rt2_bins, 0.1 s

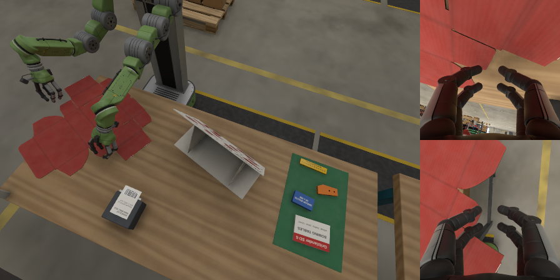R 666 -234 841, 36 19 -91, 7 -98 -18, 27, tips 18 -22 146, 18 22 147, -18 22 147, -18 -22 146. L 832 184 842, 42 -20 -89, 9 98 -17, 28, tips 18 22 147, 18 -22 147, -18 -22 147, -18 22 147. Base. Camera 1011 743 1716, -43 -12 -89, -36 93 4

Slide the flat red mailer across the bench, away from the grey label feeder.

0 130 126 127 128 128 128 200 128 128 128 128 128 128 128 128 128 128 128 128 128 128 128 128 128 128 198 128 128 128 128 128 128 128 128 128 128 128 128 128 128 128
